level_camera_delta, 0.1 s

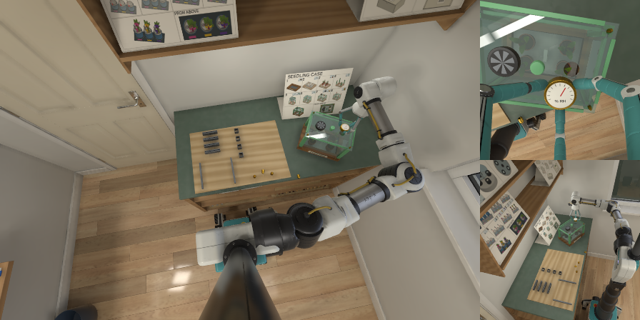R 559 903 534, 0 100 -3, 74 -2 -67, 40, tips 0 -26 199, 23 14 199, -23 13 199. Base. Camera 1161, -1 93 36, 100 1 0

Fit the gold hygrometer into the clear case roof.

R525516511501513499485t500509498i487493496m512493496 B500500500
